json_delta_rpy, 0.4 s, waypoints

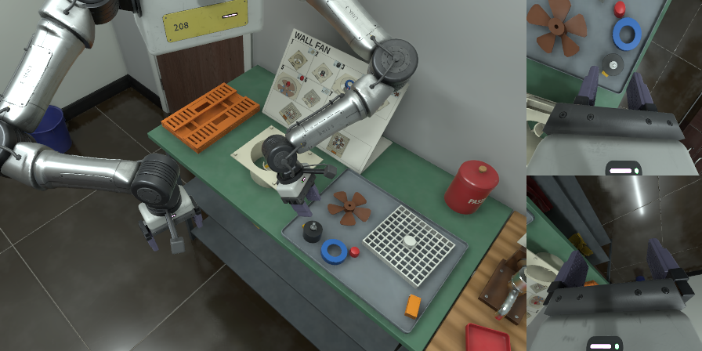R 463 -231 228, 2 2 -100, 15 -99 -2, 94. L 468 106 137, 41 32 -85, 62 -79 0, 46. Base. Camera 945 -237 958, -58 26 -77, 41 91 0

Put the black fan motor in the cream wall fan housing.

{"right": {"position": {"x": 0.0, "y": 0.1, "z": -0.2}}, "left": {"position": {"x": 24.3, "y": 15.4, "z": -22.9}, "grip": 0.32}}
